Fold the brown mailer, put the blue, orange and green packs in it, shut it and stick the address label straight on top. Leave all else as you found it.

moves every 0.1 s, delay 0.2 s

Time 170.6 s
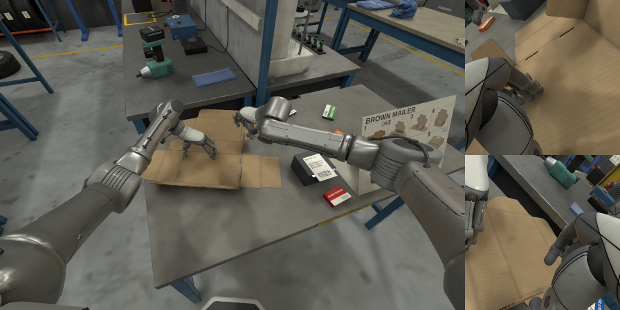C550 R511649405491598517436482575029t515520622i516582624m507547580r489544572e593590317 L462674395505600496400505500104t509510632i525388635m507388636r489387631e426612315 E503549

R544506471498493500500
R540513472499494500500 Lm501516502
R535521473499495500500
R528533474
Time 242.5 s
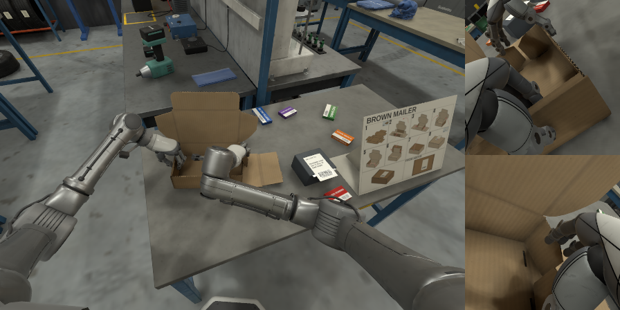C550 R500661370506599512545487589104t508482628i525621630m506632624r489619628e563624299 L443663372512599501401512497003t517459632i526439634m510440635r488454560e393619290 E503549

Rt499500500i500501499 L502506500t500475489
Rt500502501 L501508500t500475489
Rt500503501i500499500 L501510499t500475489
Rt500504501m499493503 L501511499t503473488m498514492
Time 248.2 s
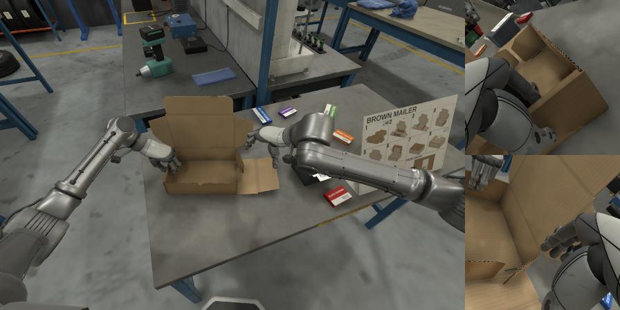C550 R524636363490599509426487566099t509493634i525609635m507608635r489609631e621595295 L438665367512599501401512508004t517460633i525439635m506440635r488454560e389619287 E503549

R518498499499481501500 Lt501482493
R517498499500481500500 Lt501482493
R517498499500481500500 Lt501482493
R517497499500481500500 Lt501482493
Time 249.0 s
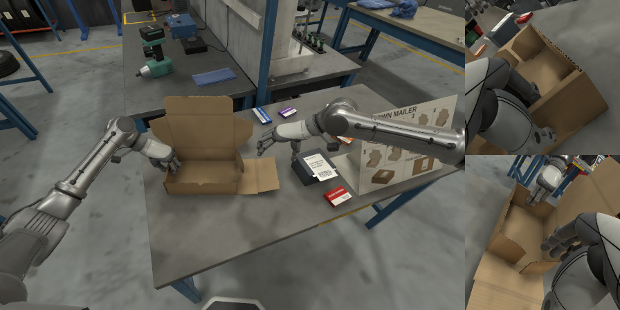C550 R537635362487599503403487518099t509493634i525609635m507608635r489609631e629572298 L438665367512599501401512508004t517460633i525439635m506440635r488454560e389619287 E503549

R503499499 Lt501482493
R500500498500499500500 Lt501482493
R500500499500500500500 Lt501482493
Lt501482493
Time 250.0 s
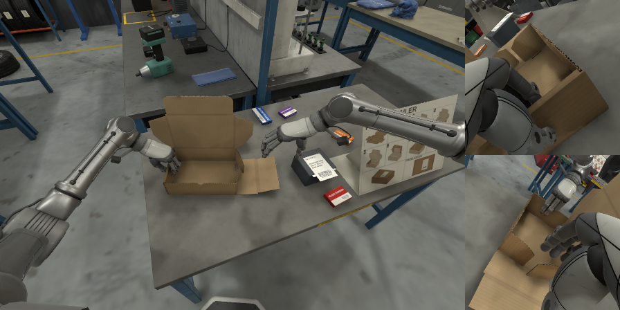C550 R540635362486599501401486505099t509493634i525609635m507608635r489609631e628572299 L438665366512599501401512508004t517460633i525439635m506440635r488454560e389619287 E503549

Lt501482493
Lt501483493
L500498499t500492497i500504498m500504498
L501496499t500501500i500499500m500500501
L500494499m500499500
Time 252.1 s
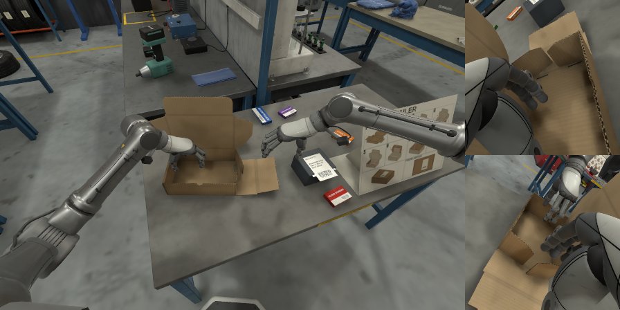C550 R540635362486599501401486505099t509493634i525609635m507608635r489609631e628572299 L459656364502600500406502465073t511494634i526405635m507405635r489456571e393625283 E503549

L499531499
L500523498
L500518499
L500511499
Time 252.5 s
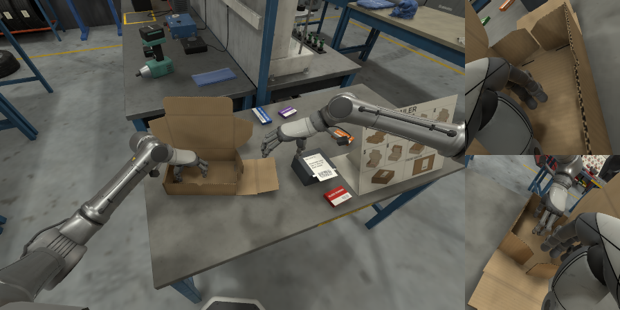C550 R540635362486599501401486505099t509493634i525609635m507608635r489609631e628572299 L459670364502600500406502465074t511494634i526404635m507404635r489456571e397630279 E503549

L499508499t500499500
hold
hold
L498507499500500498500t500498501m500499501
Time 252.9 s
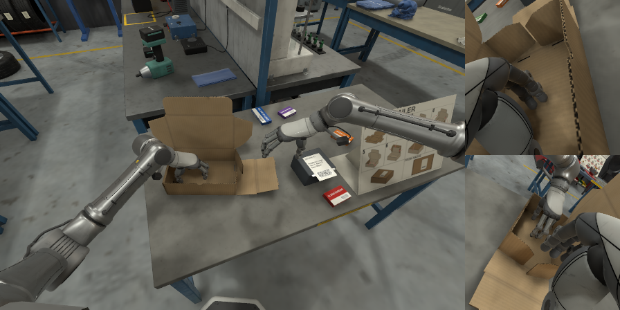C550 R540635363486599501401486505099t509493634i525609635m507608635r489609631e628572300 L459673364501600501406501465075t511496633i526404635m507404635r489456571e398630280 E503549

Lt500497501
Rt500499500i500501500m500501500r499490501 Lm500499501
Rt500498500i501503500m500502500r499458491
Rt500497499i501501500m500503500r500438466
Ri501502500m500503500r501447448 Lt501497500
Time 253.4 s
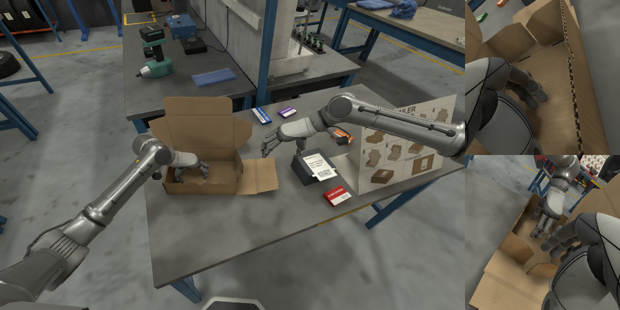C550 R540635363486599501401486505100t509493634i525609635m507609635r488603632e628572300 L459673365501600501407501464075t511495634i526404635m507404635r489456571e398630280 E503549

Rr502475450
Lt501496500
Rt500499500m500501500r500501490 Lm500498501
R499500500r500501497 Lt501496501
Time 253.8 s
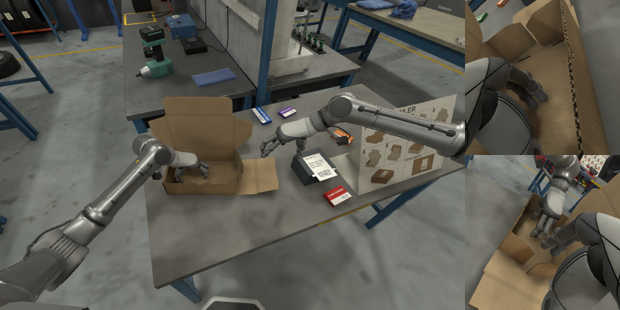C550 R540635363486599501401486505104t509491633i526612635m507612635r489543577e628572300 L459673364501600501407501464075t511495633i526404635m507404635r489456571e398630280 E503549

R496509503503503498500
R491524507508508496500
R486535510512512494500 Lt501496501
R484537511514513494500 Lt501495501
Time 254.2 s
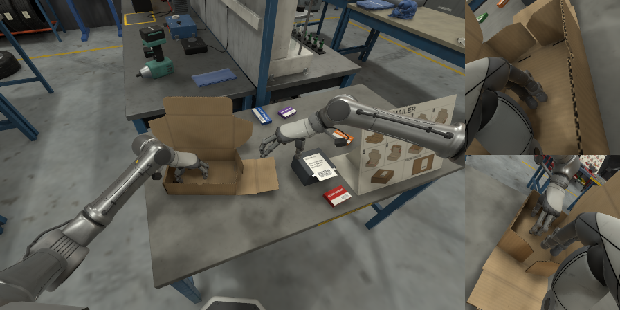C550 R539637364488599504401488507104t509490633i526612635m507613635r489544571e628572300 L459673365501600501407501464075t511495634i526404635m507404635r489456571e398630280 E503549

R483535510513511495500
R482535507511508496500 Lm499498501
R481530506508505498500
R479523505
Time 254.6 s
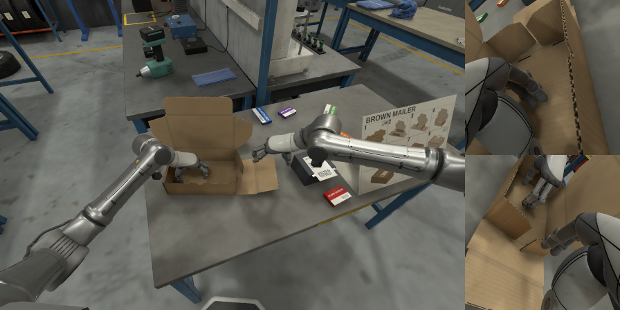C550 R534652369498598521403493521104t509490633i526612635m507613635r489544571e625582300 L459673365501600501407501464074t511495634i526404635m507404635r489456571e398630280 E503549

R477514504502501500500 Lt501495500
R474507504
R474502504
R474501504
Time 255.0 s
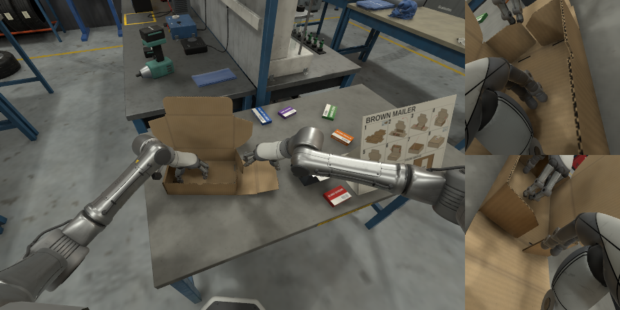C550 R525661371500597526403493524104t509490633i526612635m507613635r489544571e618594300 L459673365501600501406501465074t511495634i526404635m507404635r489456571e398630280 E503549

R475501506
R475500509
R475500510
R476500510
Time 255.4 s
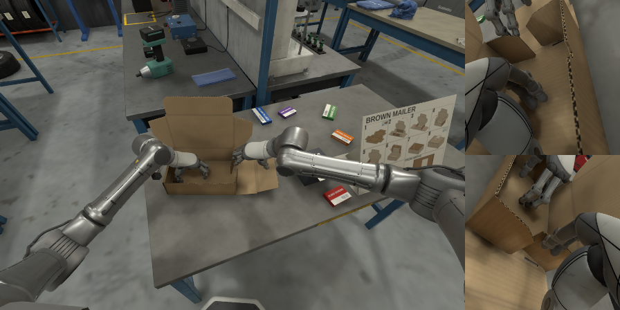C550 R515661373500597526403493524104t509490633i526612635m507613635r489544571e610598304 L459673365501600501406501465074t511495634i526404635m507404636r489456571e398630280 E503549

R488495506
R506485499 Lm499499500
R520477493500500500500e523480497
R526476491499499501500e527475496
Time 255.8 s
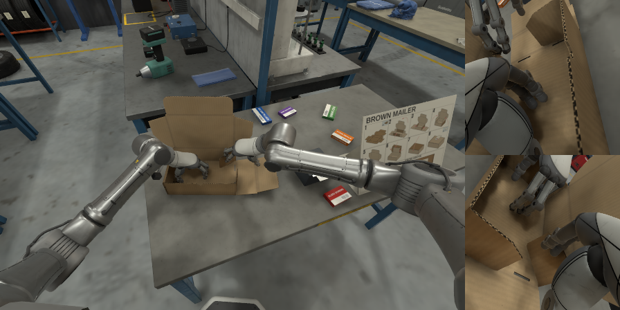C550 R510659376500597526403493524104t509490633i526612635m507612636r489544571e604598308 L460673364501600501406501465074t511494634i526404635m507403636r489456571e398630279 E503549

R527478492496496502500e526469498
R528481492493492503500e524463501
R530483493490489503500e520459503
R531484493488488504500 Lm500500501
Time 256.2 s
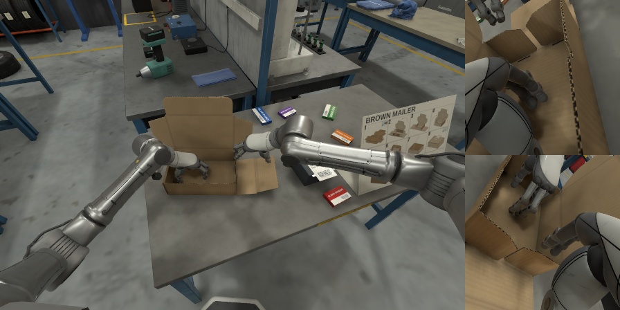C550 R518651373497597524403492521104t509490633i526612635m507613635r489544571e612590306 L459673365501600501406501465075t511495634i526404635m506403635r489456571e398630280 E503549

R531484493487487505500
R530484492487487505500
R522487494490489504500 Lt501494501
R510493497
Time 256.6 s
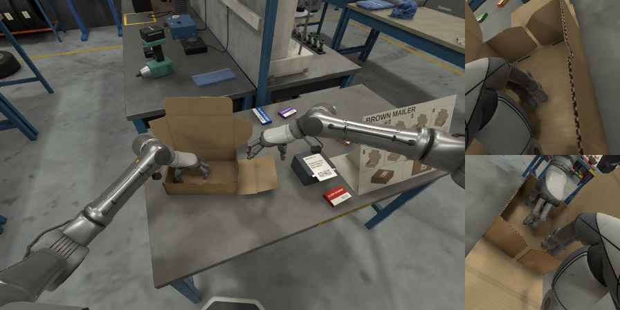C550 R531645369489599508401488506104t509490633i526612635m507613635r489544571e620577307 L459673365501600501407501464075t511495634i526404635m507403635r489456571e398630280 E503549

hold
hold
Lt501494500
hold
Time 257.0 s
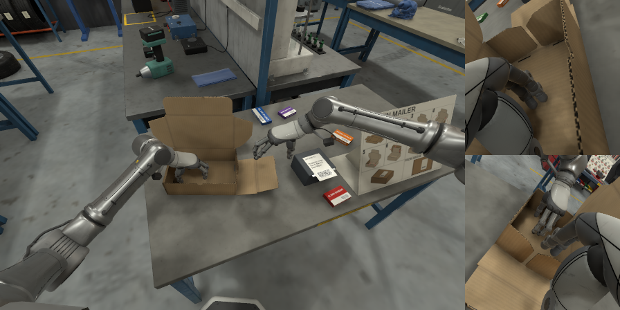C550 R535642368486599500401486499104t509490633i526612635m507613635r489544571e620576306 L459673364501600501407501464074t511495634i526404635m507404635r489456571e398630279 E503549

hold
R499500500
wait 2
R501500499500501500500t500501500
R511503493500508500500t501505501i500496501m500496500
R523505487500515500500t501508501i500493501m500493500
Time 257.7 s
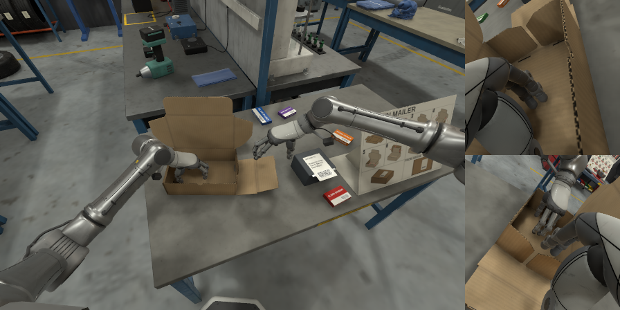C550 R535643368486599500401486499104t509490633i526612635m507613635r489544571e620576306 L459673364501600501407501464075t511495634i526404635m507404635r489456571e398631279 E503549

R530506483500518500500t502510500i500490500m500490500
R531506483500519500500t502510500i500490500m500489500 Lt501493501m500501500
R530507483500519500500t502510500i500491499m500489500
R529508483500519501500t502510500i500491500m500489500e525492468
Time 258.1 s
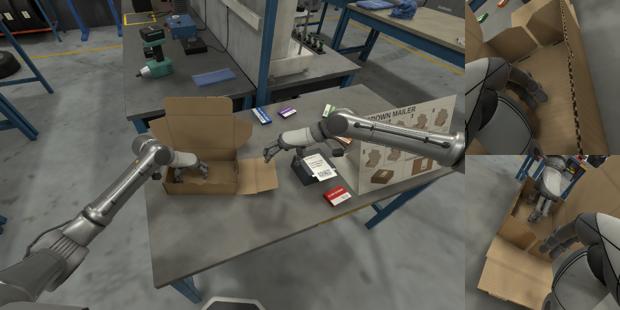C550 R544644363487599503403487519088t510500634i526603636m507604635r489544571e629574298 L459673365501600501407501464075t511495634i526404635m507404635r489456571e398631279 E503549

R525511485501517501500t501505500i500490500m500490500
R521515487501514501500t501504500i500495500m500495500
R513525491500509501500t500499500i500501500m500499500
R506532495501505501500t500507500i500499500m500498500r500500499
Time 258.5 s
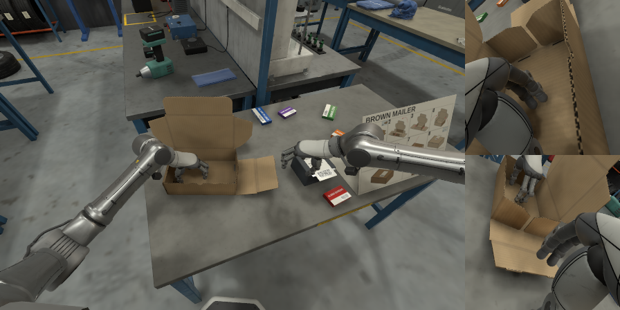C550 R555648357487599507411486543065t512510634i526591636m507591635r489544571e639571286 L459673365501600501407501464074t511495634i526404635m507404635r489456571e398630280 E503549

R501538498501502501500t500501500r500499500 Lt501493500
R499539499501500501500t500501500i500499500m500499500
R493531500501500501500t500509499i500495499m500495499r500500499
R487520500t500501500i500499500m500499500r500501500
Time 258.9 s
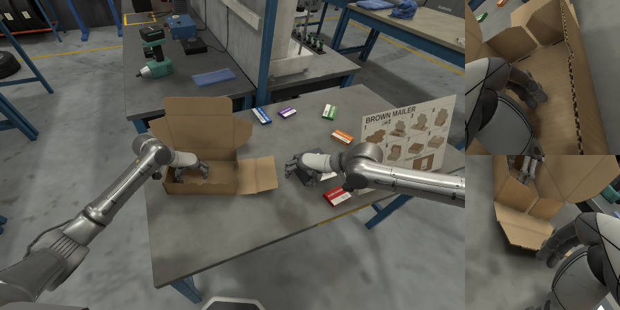C550 R558662355486599508414484549060t512513634i526590636m507589635r489543571e640579280 L459673365501600501407501464075t511495634i526404635m507404635r489456571e398630280 E503549

R482507500m500501500
R480497500m500502500r500500501
R481485501501497500500
R481478502500493500500 Lt501492501
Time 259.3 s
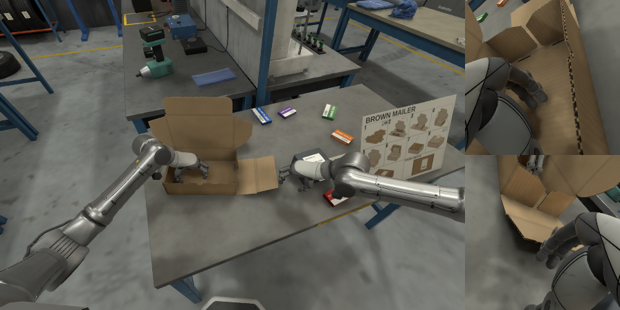C550 R553668355485599509415483549057t513514634i525585636m507589635r489544571e636588281 L459673365501600501407501464075t511495634i526404635m507404635r489456571e398630280 E503549

R480473506500488500500i502505500
R478471509500485500500i502506500
R476471512500483499500i502507500 Lm500500501
R474473514499482499500i501508500 Lt501491500
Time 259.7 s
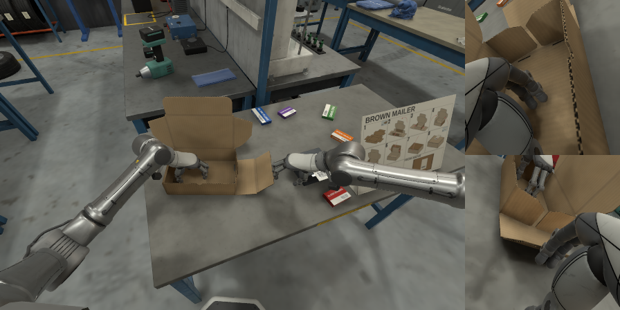C550 R546660357484598508410482539057t512513634i525584635m507588635r489544571e635583286 L459673365501600501407501464075t511495634i526404635m507404635r489456571e398630280 E503549

R472476515499482499500i500508500
R470478515499483500500i500507500
R468481514499485499500m500501501
R467484514499488499500m500502501
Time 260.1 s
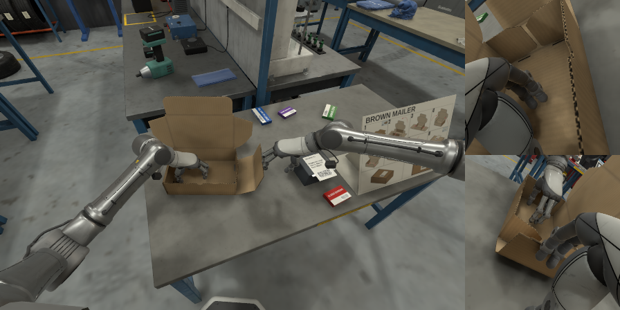C550 R535648363482598503403482513060t512513634i526591636m507587635r489544571e626575301 L459673365501600501407501464074t511494634i526404635m507403635r489456571e398630280 E503549

R465487511500491499500i500500499 Lm501501501
R464490508500494500500i499496500e473498523
R464493506i499496500
R466496504m499502500
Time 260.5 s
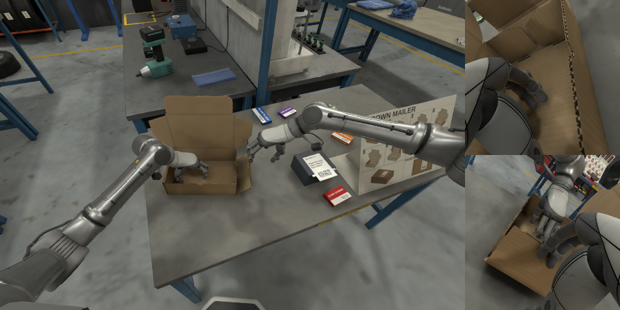C550 R524643367482598501402482501061t512513634i526593635m507588635r489544571e618576308 L459673365501600501407501464074t511494634i526404635m507403635r489456571e398630279 E503549

R469499501i500498500 Lm500502500
R471502500
R473506500
R475509500m500501500
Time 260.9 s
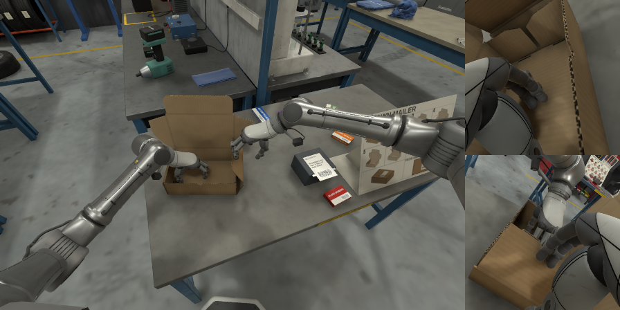C550 R509642368482598500402482499060t512513634i526589635m506589635r489544571e607576316 L459672365501600501407501464074t511494634i526404635m507403635r489456571e398630279 E503549

R484507500
hold
hold
Ri500502500 Lm500503501
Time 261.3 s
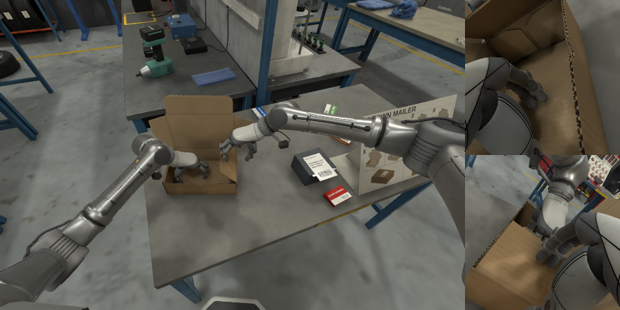C550 R502644368483598500402483499059t512513634i526587635m506589635r489544571e602578318 L459672364501600501407501464074t511494634i526404635m507403635r489456571e398630279 E503549

hold
R500504500500500502500t500503500i500497500m500497500
R500511501500500508500t501506500i500493500m500494500 Lt501491501
R500518501500499512500t502509500i500490500m500490500e500529489
R500522500500499513500t502511500i500489500m500489500e498533487 Lm500503500
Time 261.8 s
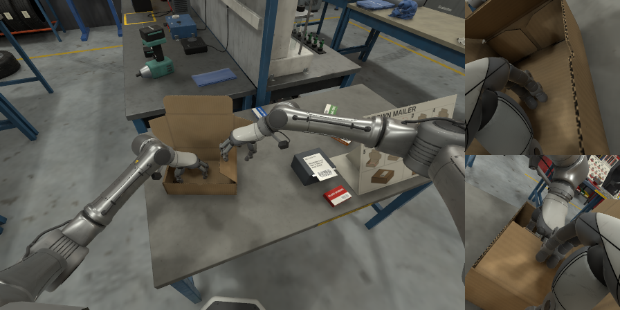C550 R502645368481598500402481499058t513514634i525587635m506589635r489544571e602578318 L459672364501600501407502464074t511494634i526404635m507403636r489456571e398630279 E503549

R497522500t502510500i500490500m500489500e493525492
R492520500500500497500t501509500i500496500m500495500e487507504
R489517500500500488500t500502500i500496500m500495500e482489515 Lm500503500
R490516500500500482500t500503500
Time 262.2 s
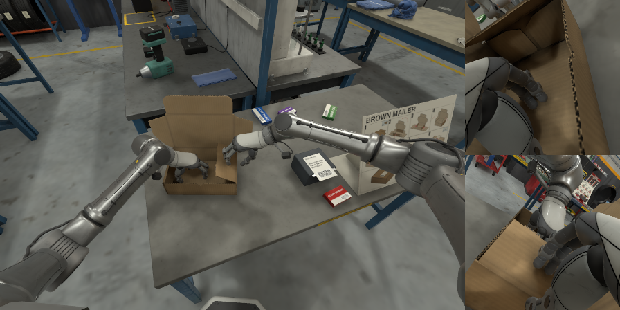C550 R501653368467594500406467499032t515526634i526574635m506575635r489544571e600590314 L459673365501600501407501464074t511494634i526404635m507404635r489456571e398631279 E503549

R492514500500500480500t500505499i500497500m500498500r500500499
R494513499500501480500t501513497i499495499m500497499r500500497
R495513499500501480500t500507498i500498499m500499500
R496513499500500481500t500506499m500500501r500500497
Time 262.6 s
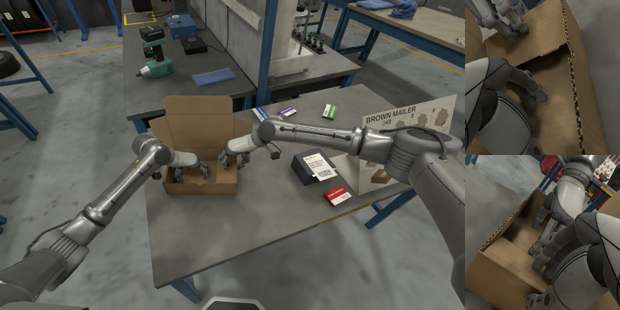C550 R499659368490600500401490498027t515527634i525571635m506570634r489544571e592581322 L459673365501600501407501464074t511494634i526404635m507404635r489456571e398630280 E503549

R497512500500500482500t500506498i500501500r500501498
R498511500500500482500t500508498m500499500r500501498
R499510500501500483500t501511498i500498500m500496499r500501498e471488510
R498508499501500485500t500510498i500497499r500500498
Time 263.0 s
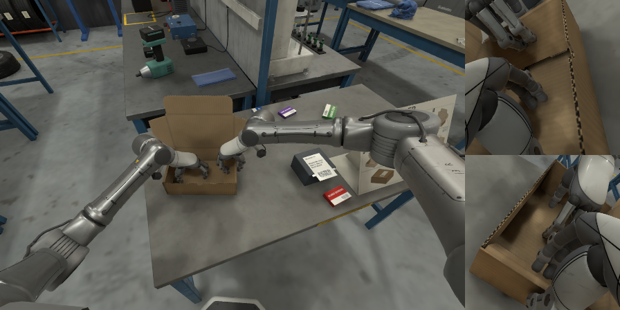C550 R498663368513599500401513499026t515528634i525569634m506571634r489544568e584577326 L459673365501600501407501464074t511494634i526404635m507404635r489456571e398630280 E503549

R498506500500500489500t500511498i500496500m500496499r500500498 Lt501492500
R499504500500500494500t500513497i499496499m500496499r500501498
Rt501515496r500501498
Rt501516496m500496499r500501497
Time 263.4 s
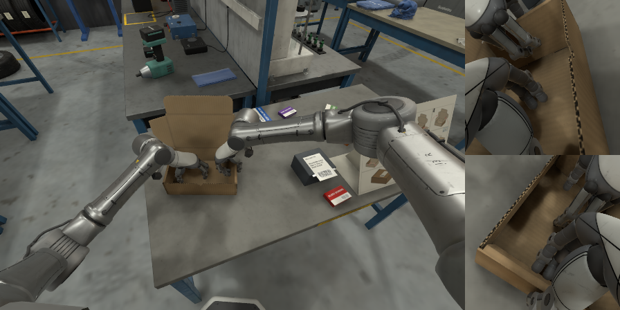C550 R499665368532595501405532499023t515529634i525567634m506569634r489545565e574573329 L459673365501600501407501464074t511494634i526404635m507404635r489456571e398630280 E503549

Rt501515497i500498500
Rt501519495i500496499m500494498
R502502499t501520494
R504502499t501521494i499495499m500493498r500500501
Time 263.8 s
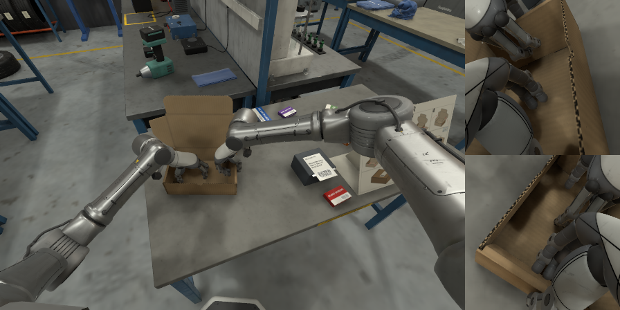C550 R499665368533594501406533499023t515529634i525567634m507569633r489546562e573573329 L459673365501600501407501464074t511494634i526404635m507404635r489456571e398630280 E503549

R505502499t501521494i499494499m500492498
R506501499t501521493i499493498m499491497 Lm500502500
R506501499t501522493i499491497m499489496
R507501500499500501500t501522493i499490497 Lt501493500
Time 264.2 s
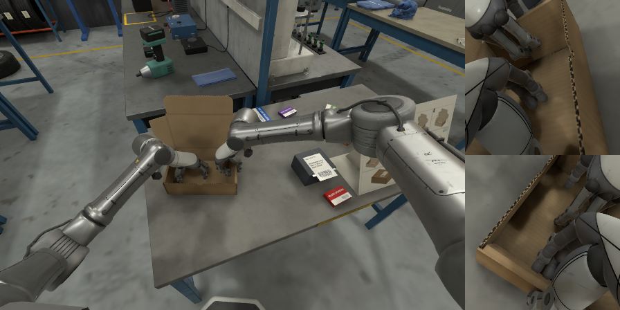C550 R499665368533594501406533499022t515531634i525568635m507570634r489546562e574573329 L460673365501600501407501464073t511494634i526404635m507404635r489456571e398630280 E503549

R507499500499500506500t501522493m500488496
R507497500500500510500t501522492i498489496m500487495r500500499 Lt501494500
R507496500500500512500t500522492i498488496m500485494
R506495499500500513500t500521492i498486495
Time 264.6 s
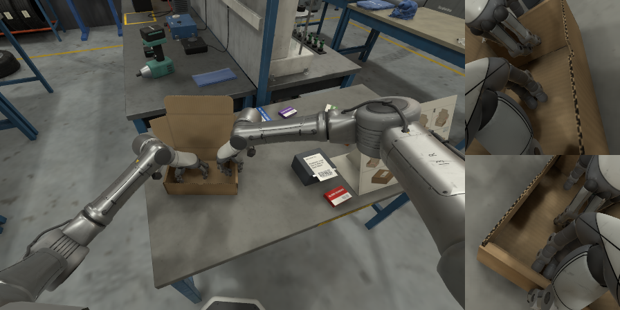C550 R501665368529596501404529499020t516534633i526569635m506570634r489546563e578573328 L460673364501600501407501464073t511493634i526404635m507404635r489456571e399630279 E503549

R505495500500500514500t500523491i498485495m499483493 Lt501494501
R504495500500500511500t501524491i498484495r500500499
R503496500500500506500t501525491i498484495m498483493r500501499 Lt501495501m499502501
Rt501526490i498483495
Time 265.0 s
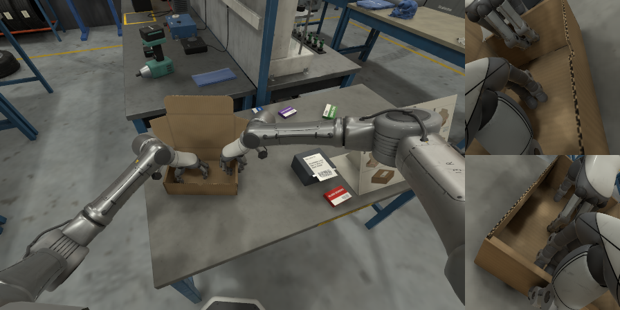C550 R501664368511599501401511499016t516536633i525568634m507568634r489546562e587577324 L460673364501600501406501465073t511493633i526404635m507404635r489456571e398630279 E503549

Rt501526489i498483494m499483492
Rt500526489r500500499
R500498500500500497500t500515495i499491497m500491496 Lt501496501
R498500500500500491500t500502500i499499500m499499500r500500501
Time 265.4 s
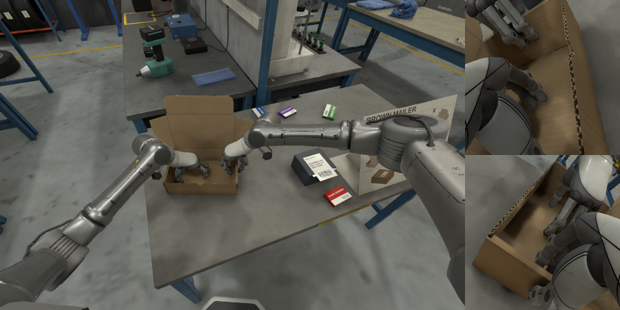C550 R501663368505600501400505499014t516536633i526567635m507567634r489547561e590579323 L460672364501600501406501465073t511493634i526404635m507404635r489456571e398630279 E503549

R497501500500500485500t500499500i499501500m499501500r500500501
R496502500500500483500i500501500 Lt501497500
R496504500500500483500i500501500m500501500e467486512
R496506500500500483500t500501499i500501500m500501500e465489510
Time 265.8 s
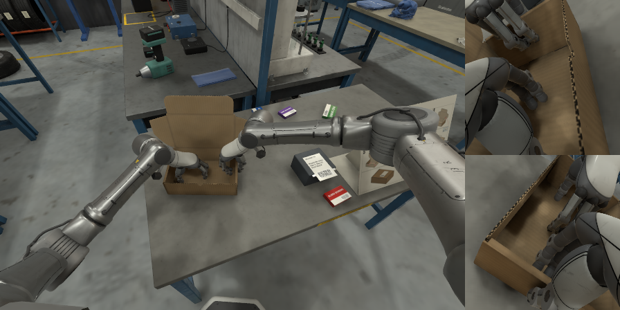C550 R501664368519598501402519499018t516533634i525568635m506568634r489547561e584576325 L459673365501600501406501465072t511493634i526404635m507404636r489456571e398630280 E503549

R496507500500500486500t500499499i500504500m499503500
R497510499500500492500m499503500 Lt500498500
R499513499
R499514499t501505499
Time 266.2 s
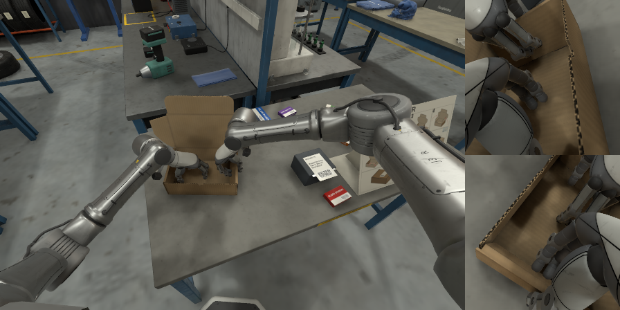C550 R500666368539592501408539499028t515528634i525572635m506572634r489547561e571572329 L460673365501600501406501465073t511493634i526404635m507404635r489456571e399630280 E503549

R499512500t500504500i500498500m501500501r500497510 Lt500498501m499501500
R500509499t501511498i499494498m501495499r500497508
Rt502521495i499490497m501491497r500499504
Rt503529492i498487497m500487496r500500497 Lm501500500
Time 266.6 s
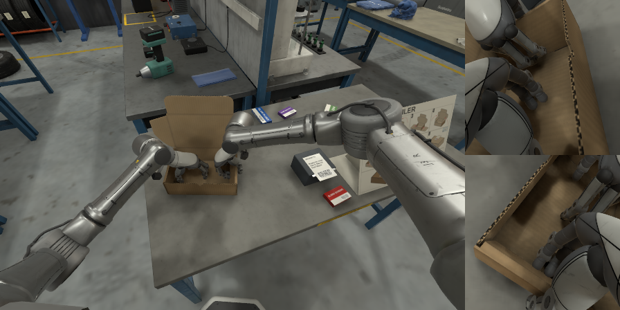C550 R499669369539592501408539499032t514525634i526573635m506575635r489544566e569574329 L459673365501600501406501465073t511493634i526404635m506405635r489456571e398630280 E503549

Rt503529491i498486496m500485494 Lt500499500
Rt503529491i498484496m499484494r500500497
R499503499t502527491r500501497 Lm500499500
R498501499t502526491m499491497
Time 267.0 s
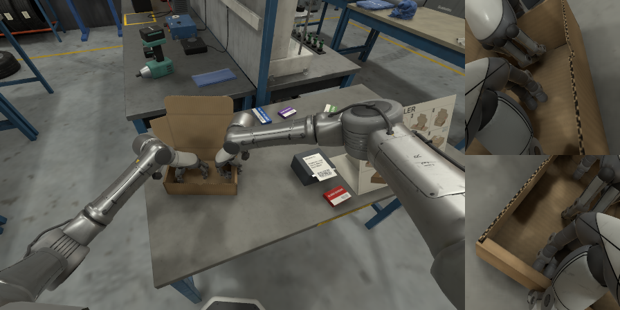C550 R500670368538592501408538499017t516534632i525567634m507567633r489544565e570575329 L459673365501600501407501464073t511494634i526404635m507405635r489456571e398630280 E503549

R498499498t502526490i499491497m500493498r500501497
R498498498t501525490i499492498m500494499 Lm500497501
R499498498t501525490i499491497m500493498r500501498
R499498498t501525490m500491497 Lm501496501
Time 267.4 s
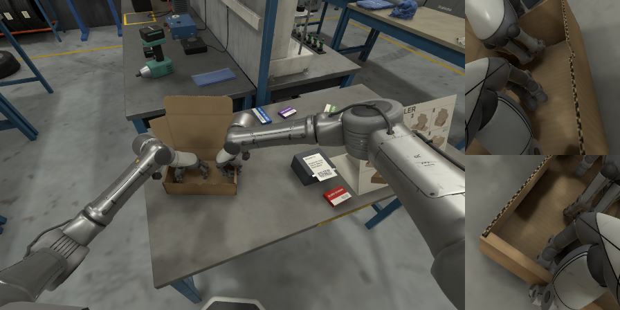C550 R501670368539592501408539499007t517539632i525562633m506562631r489545562e570575329 L459673365501600501407501465074t511495634i526404635m506406635r489456571e398630279 E503549

R500498498t501525490i498490496r500501499
R500497498500500501500t501525490m500490496
R501495498500500507500t500524490 Lm500496501
R502494499499500513500t500524490m499489495
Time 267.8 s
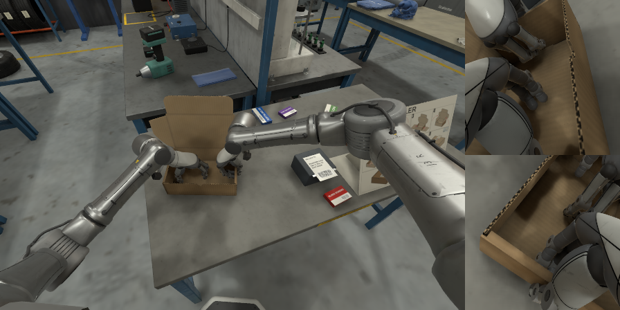C550 R501669368538592501408538499007t517539632i525562634m506562632r489546561e571574328 L459673364501600501407501464073t511494634i526404635m507405635r489456571e398630279 E503549

R503493499499500517500t500524489 Lm500495501
R504493500500500517500t500526489i499492497
R504494501500501512500t500528487i500495498m500495497 Lt500499501m499496501
R502496501500501506500t501531486i500492498m500492497
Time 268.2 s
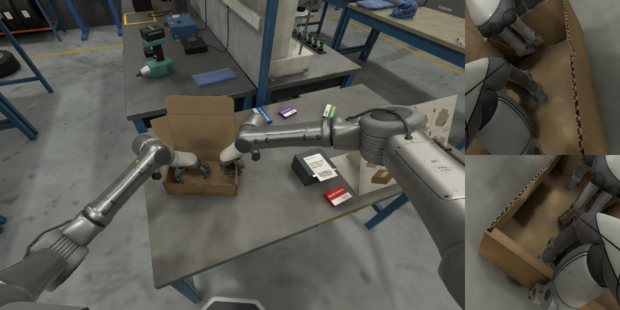C550 R501668367519598501402519498004t516537633i524558632m505557631r489548560e583578325 L460673364501600501406501465073t511493634i526404635m507403635r489456571e398630279 E503549

Rt500530487m500491496 Lm499498500
Rt500530487m500490495 Lm500499500
Rt499528488i498492497m500491495
R500498500499501500500t498521492i499495499m500494497 Lt500501500m500498500
R500497500500501498500t497516494i499498500m500496498 Lt500497500i500502501m500502500r500500499
